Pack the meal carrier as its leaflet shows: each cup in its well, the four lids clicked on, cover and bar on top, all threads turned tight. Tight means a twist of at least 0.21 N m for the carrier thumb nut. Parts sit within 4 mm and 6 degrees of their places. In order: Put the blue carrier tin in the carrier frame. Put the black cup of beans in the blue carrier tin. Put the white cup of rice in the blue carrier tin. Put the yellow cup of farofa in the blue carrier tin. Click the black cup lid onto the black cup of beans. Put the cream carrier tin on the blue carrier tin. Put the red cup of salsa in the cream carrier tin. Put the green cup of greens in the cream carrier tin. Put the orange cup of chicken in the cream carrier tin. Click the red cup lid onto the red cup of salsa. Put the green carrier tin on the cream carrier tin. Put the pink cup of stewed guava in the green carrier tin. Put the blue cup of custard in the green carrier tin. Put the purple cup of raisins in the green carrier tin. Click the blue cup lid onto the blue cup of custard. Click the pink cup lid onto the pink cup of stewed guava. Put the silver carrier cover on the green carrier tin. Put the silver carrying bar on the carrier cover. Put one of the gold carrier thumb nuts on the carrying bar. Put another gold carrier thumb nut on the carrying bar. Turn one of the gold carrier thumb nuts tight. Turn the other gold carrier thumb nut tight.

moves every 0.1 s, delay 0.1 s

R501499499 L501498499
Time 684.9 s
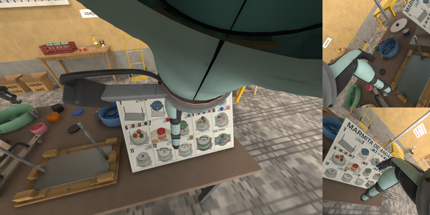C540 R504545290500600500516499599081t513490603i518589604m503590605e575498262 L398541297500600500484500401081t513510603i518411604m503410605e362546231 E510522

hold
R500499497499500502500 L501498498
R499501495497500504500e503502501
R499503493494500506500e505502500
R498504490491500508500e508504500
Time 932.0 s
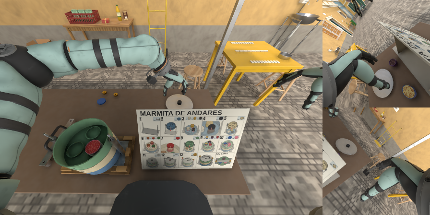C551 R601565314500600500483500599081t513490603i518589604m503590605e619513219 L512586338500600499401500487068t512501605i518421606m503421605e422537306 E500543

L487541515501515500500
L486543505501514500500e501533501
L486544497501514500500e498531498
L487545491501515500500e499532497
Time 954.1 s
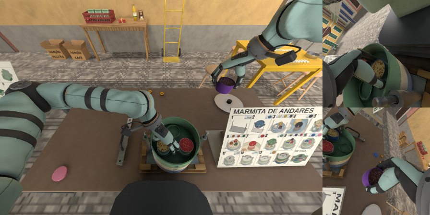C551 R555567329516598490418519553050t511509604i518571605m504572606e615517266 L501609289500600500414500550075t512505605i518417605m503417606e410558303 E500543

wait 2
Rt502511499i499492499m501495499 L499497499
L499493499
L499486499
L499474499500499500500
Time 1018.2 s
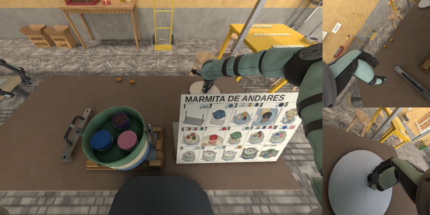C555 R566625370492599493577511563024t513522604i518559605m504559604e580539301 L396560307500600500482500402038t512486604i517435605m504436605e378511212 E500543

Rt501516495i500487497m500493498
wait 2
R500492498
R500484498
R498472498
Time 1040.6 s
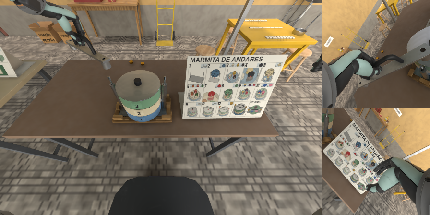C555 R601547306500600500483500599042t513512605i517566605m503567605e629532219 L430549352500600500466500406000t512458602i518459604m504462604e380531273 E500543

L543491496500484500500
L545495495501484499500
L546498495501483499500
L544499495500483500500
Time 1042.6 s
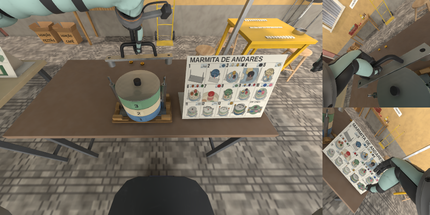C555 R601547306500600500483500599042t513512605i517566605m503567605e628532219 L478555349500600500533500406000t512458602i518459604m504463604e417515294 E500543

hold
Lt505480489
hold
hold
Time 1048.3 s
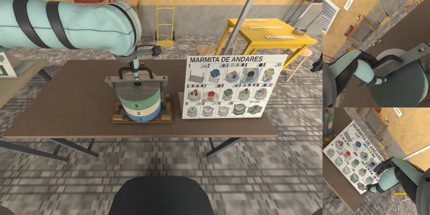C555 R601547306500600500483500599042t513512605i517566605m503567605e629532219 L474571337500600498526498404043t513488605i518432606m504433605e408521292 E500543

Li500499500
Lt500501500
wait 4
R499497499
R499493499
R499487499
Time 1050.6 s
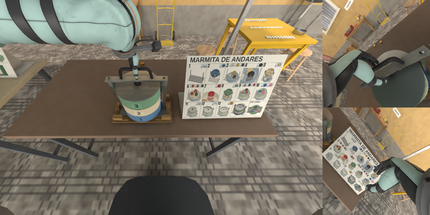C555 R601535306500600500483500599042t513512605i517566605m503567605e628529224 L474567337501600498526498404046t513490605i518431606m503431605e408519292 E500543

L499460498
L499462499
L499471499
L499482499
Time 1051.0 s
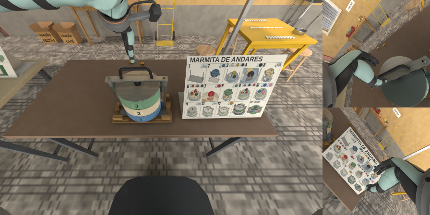C555 R601535307500600500483500599042t513512605i517566605m503567605e628529225 L474551337501600498526498404046t513490605i518431606m503431605e409512289 E500543

L499491499
hold
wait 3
R498497498
hold
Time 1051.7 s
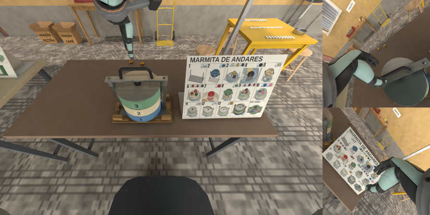C555 R601535307500600500483500599042t513512605i517566605m503567605e628529225 L474548337500600498526498404046t513490605i518431606m503431605e410510287 E500543

hold
hold
B503500500
B512500500
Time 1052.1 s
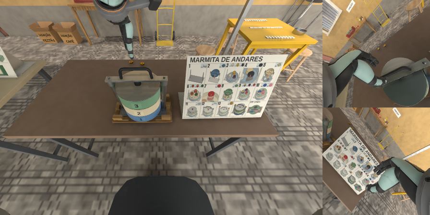C555 R601535306500600500483500599042t513512605i517566605m503567605e628529225 L474548337500600498526498404046t513490605i518431606m503431605e410510287 E500543

B524500500
B536500500
L498502506 B545500501
B552500501
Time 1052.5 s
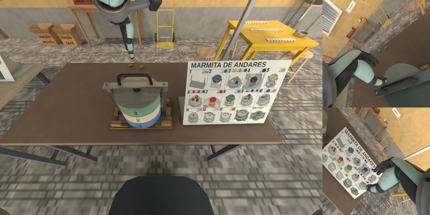C555 R601535307500600500483500599042t513512605i517566605m503567605e628529224 L474548338500600499526499404046t513490605i518431606m503431605e410510287 E500543

B556500500
B557501500
B553501501
B548500501
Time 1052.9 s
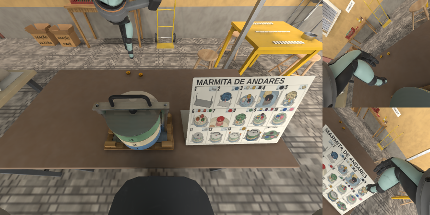C555 R601535306500600500483500599042t513512605i517566605m503567605e628528221 L474548337500600498526498404046t513490605i518431606m503431605e409510284 E500543

B540500500
B528500500
B516500500
hold
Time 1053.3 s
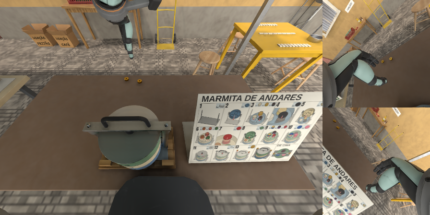C556 R601535305500600500483500599042t513512605i517566605m503567605e628528221 L474549336500600498526498404046t513490605i518431606m503431605e409509284 E500543

hold
hold
hold
hold
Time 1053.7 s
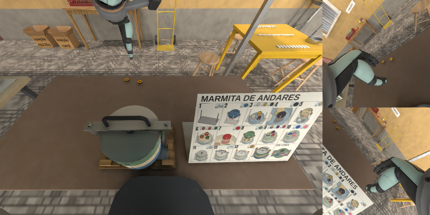C555 R601534306500600500483500599042t513512605i517566605m503567605e628529225 L474548337501600499526499404046t513490605i518431606m503431605e409510288 E500543

hold
hold
hold
hold
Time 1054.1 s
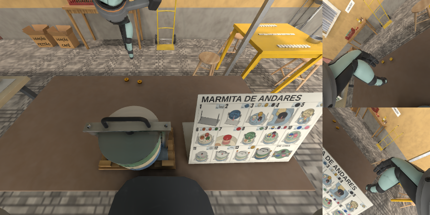C555 R601535306500600500483500599042t513512605i517566605m503567605e628528224 L474548337500600498526498404046t513490605i518431606m503431605e409510287 E500543

hold
R499501500 L499502500
R499509502e497502499 L499510501e501503500
R499517502499500500500e494505496 L499519501499500500500e502508500
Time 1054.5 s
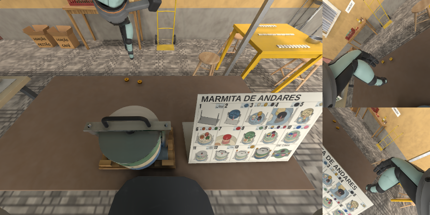C555 R601535306500600500483500599042t513512605i517566605m503567605e628528224 L474549337501600498526498404046t513490605i518431606m503431605e409510287 E500543

R499522501e491508494 L499523501e501514502
R499521500e489506490 L499520500e500514502
R498516497e486502488 L498515498e500513500
R498507494501500500500e484498488 L499507495501500500500e500508498
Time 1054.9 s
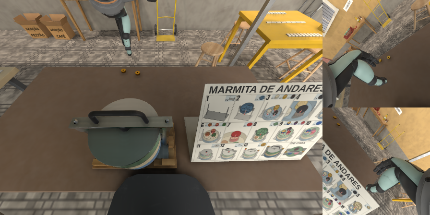C559 R601534300500600499483501599042t513512605i517566605m503567605e624518213 L474548330500600497526497404046t513490605i518431606m503431605e409502280 E500543

R499499494e486493491 L499499495e501501497
R499496496501500500500e494493496 L499495497
Re500497500 L499497498
hold
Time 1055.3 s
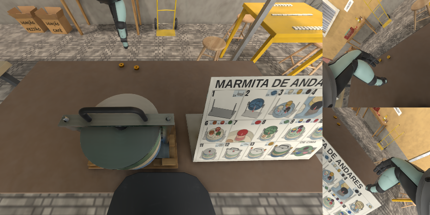C560 R601530296500600500483500599042t513512605i517566605m503567605e619512206 L474543327500600498526498404046t513490605i518431606m503431605e410499276 E500543

hold
L498495503500502500500
L497492507501504500500
L495502518501507499500
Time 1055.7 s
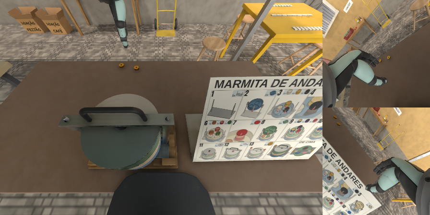C560 R601530296500600500483500599042t513512605i517566605m503567605e619512206 L473542328500600498524498403046t513490605i518431606m503431605e409499276 E500543

L492516530500510500500
L491527536500512500500
L491533537501513500500
L491536537501512499500
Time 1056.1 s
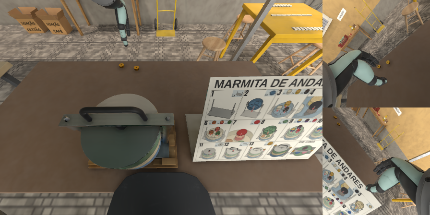C560 R601530297500600500483500599042t513512605i517566605m503567605e619512206 L471551342500600498509498400046t513490605i518431606m503431605e407508282 E500543

L491537535501511499500
L491537534502510500500
L491537535502510500500
L491538535501511499500
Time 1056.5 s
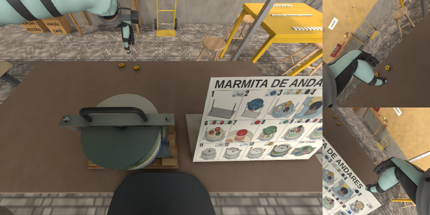C560 R601530296500600500483500599042t513512605i517566605m503567605e619512206 L467567358500600498492498400046t513490605i518431606m503431605e405522289 E500543

L491539534501511499500
L492540533502512500500
L492541531502512500500
L493540526502510499500
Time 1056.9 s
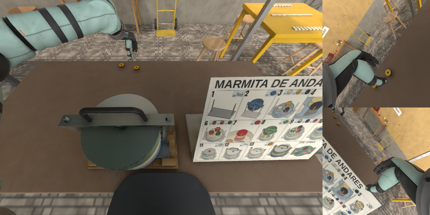C560 R601530296500600500483500599042t513512605i517566605m503567605e619512206 L464585373500600499475498403046t513490605i518431606m503431605e408536294 E500543

L495537520502506499500
L497528512501504500500
L498518505501503500500
L499507501
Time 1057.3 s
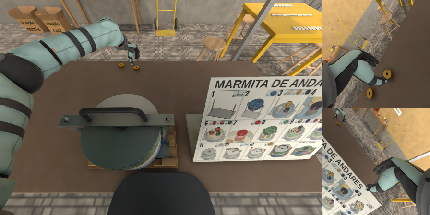C560 R601530296500600500483500599042t513512605i517566605m503567605e619512206 L462599381500600499466499406046t513490605i518431606m503431605e414548297 E500543

L499501499
Le503498501
hold
hold
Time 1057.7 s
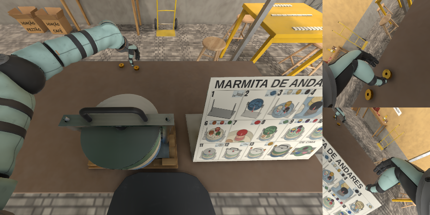C560 R601530296500600500483500599042t513512605i517566605m503567605e619512206 L462601381500600500465500406046t513490605i518431606m503431605e414549297 E500543

L499503498t500498500i500502500m500502500
L499509497t500495500i500503500
R499498499 L500516497t500499500i500502500
L500519498
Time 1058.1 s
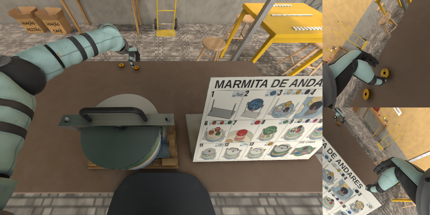C560 R601530296500600500483500599042t513512605i517566605m503567605e619512206 L462604381500600500465500406042t513487605i518433606m503433606e414550297 E500543

L499516498t500501500
L499510498
L499504498
hold
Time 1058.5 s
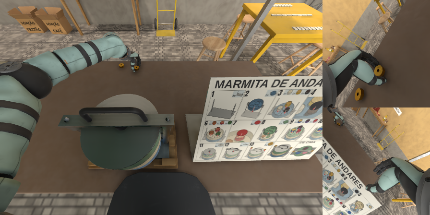C560 R601530296500600500483500599042t513512605i517566605m503567605e619512206 L462611381500600500465500406042t513488605i518433606m503433606e414554297 E500543

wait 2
Lt500494500i500506500m500506500
Lt500489500i500510500m500511500
Lt500495499i500503499m500502499
Lt500499500i500502500m500502500
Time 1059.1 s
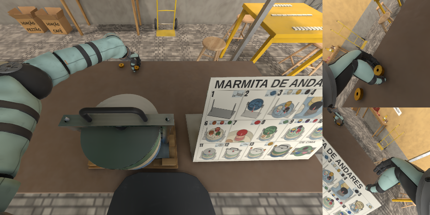C560 R601530296500600500483500599042t513512605i517566605m503567605e619512206 L462611381500600500465500406033t513484605i518438606m503438606e414554297 E500543

Lt500497500i500503500m500503500
Lt500496500i500505500m500503500
Lt500499500i500502500
Lt500498499i500502499m500501499
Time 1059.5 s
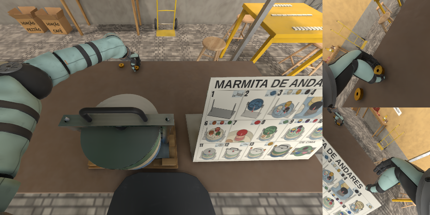C560 R601530296500600500483500599042t513512605i517566605m503567605e619512206 L462611381500600500465500406025t513480605i518442606m503442605e414554297 E500543

Lt501492498i500506498m500503499
Lt501485496i500510497m500505498
L500497499t501484496i499510498m500506499
hold
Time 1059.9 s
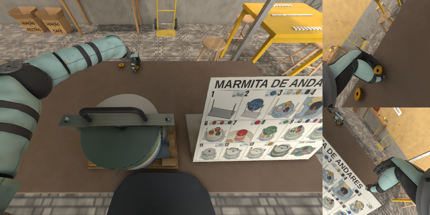C560 R601530296500600500483500599042t513512605i517566605m503567605e619512206 L462611381500600500465500406023t513478604i518443605m503443605e414554297 E500543

L499494499
L499490498t501488497i500508498m501505498
L500481495500502500500t501492498i500506498m501503498
L502470491500505500500t500493499i500505499m500503499
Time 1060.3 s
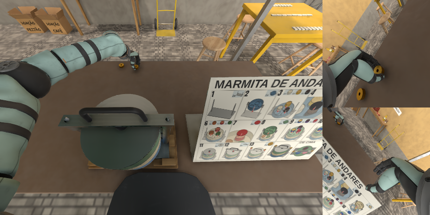C560 R601530296500600500483500599042t513512605i517566605m503567605e619512206 L462608380500600500465500406022t513478604i518444605m503443605e414553297 E500543

L505466484500508500500
L508468476500510500500t500491498m500503499
L510471470500513500500t500489497i499506498
L511474468500516500500i499508498m501505499e486486493
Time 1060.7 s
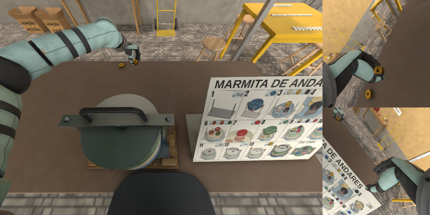C560 R601530296500600500483500599042t513512605i517566605m503567605e619512206 L465595373500600501453501412023t513479604i518443605m503443605e408547295 E500543

L512475465499517500500t500490498i500507498
L514475460499518500500
L515475457499518500500
L516474456499517500500t501491498i499506499m500504499
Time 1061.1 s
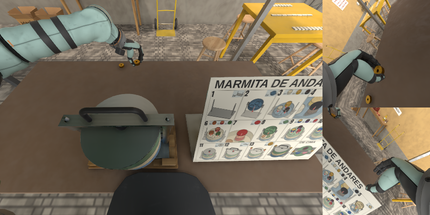C560 R601530296500600500483500599042t513512605i517566605m503567605e619512206 L471584357500600501432501427023t513479604i518444605m504443605e401541291 E500543

L516475456499517500500t501492498i499505499
L516475455499517500500t501493498i499504499
L516475455499517499500t500494499m500503499
L516475455498517500500i500503499m500502499
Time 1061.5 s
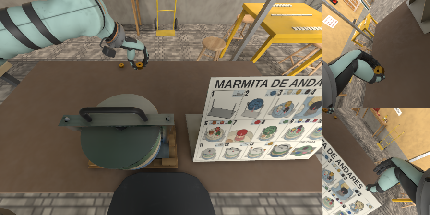C560 R601530296500600500483500599042t513512605i517566605m503567605e619512206 L478574338500600502416501446023t513479604i518444605m504443606e396536287 E500543

L516475455498517500500
L516475455499517500500
L516475455499517500500t500493499m500503499
L516474455499517499500e507485500
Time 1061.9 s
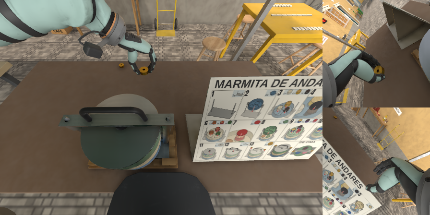C560 R601530296500600500483500599042t513512605i517566605m503567605e619512206 L485563319499600501405500469023t513479605i518444605m503443605e396531285 E500543

L516475455499517499500
L516475455499517500500
L516476456499517500500
L515478457499518500500t499494499
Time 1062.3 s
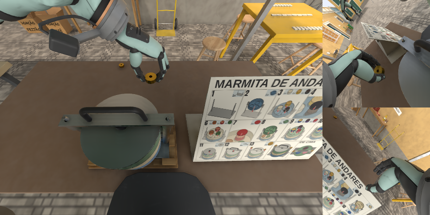C560 R601530296500600500483500599042t513512605i517566605m503567605e619512206 L492553299500600501400500494023t513479605i518444605m503443605e398524285 E500543

L514481461499518500500t499495499
L513485465499518500500i500503500
L511491467499517500500t500495499
L511497468499514500500i500502500m500502499
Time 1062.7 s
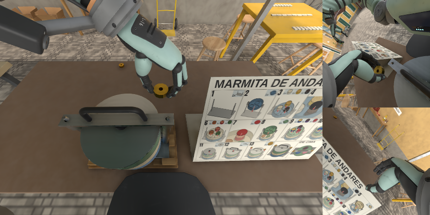C560 R601530296500600500483500599042t513512605i517566605m503567605e619512206 L499546283499600501402499520023t512479605i518444605m503443605e405520288 E500543

L508502475499511499500t500496499
L504507485499507499500t500497499
L501508494i499501499
L499503498500501500500
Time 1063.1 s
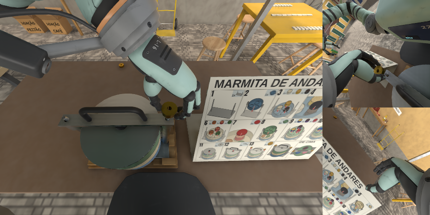C560 R601530296500600500483500599042t513512605i517566605m503567605e619512206 L502548275500600500406500534024t512480605i518444606m503443605e410521291 E500543

Lt500494499i500503500
L499499499t501490498i500505499m501503499
Lt501486497i500508498m501505499
L499500499t501488497i499507498
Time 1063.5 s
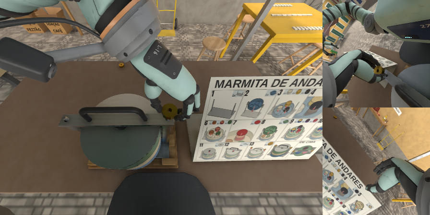C560 R601530296500600500483500599042t513512605i517566605m503567605e619512206 L502549275500600500406500534023t513479604i518444606m503443605e410522291 E500543

L499503499t500492498i499505499m500504499
L499507499t500495499i500503499m500503499
L498509498i500502499
L498509498t500496499m500502499
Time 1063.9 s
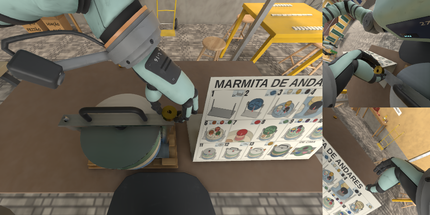C560 R601530296500600500483500599042t513512605i517566605m503567605e619512206 L502551274500600500406500534023t513479604i518444605m503443605e410523291 E500543

L499507499
L499505499t500494499
L499504499t500492499i500504500m500503499
L499503499t500491498i500505499m500504499
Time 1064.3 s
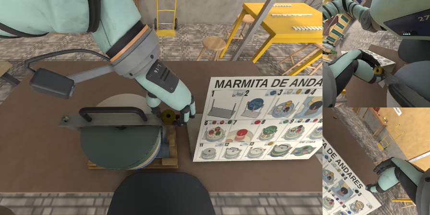C560 R601530296500600500483500599042t513512605i517566605m503567605e619512206 L502555274500600500406500534023t513479604i518444605m503443605e410525292 E500543

Lt500490498i499506499
Lt500492498
L500499499i500503499
Lt500494499i500502499
Lt500497500i500501500m500502500
Lt500499500i499500500m500499500
Lt500501500i500499500
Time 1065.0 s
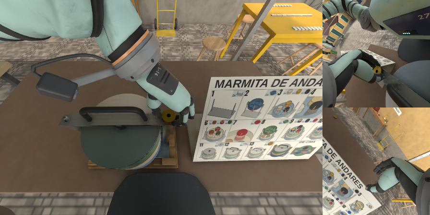C560 R601530297500600500483500599042t513512605i517566605m503567605e619512206 L502556274500600500406500534023t513480605i517445605m503443605e410526292 E500543

Li500498500m500498500
Lt500502500i500497500m500497500
Lt500502500i500497500m500496500
Lt500509500i500490500m500492500
Lt500510500i500489500m500491500
Lt500507500
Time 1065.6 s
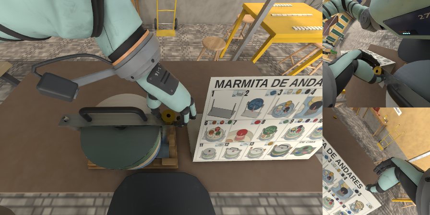C560 R601530296500600500483500599042t513512605i517566605m503567605e619512206 L502556274500600500406500534031t513483605i518441605m503438605e410526292 E500543

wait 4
L499498499
hold
hold
L499495499
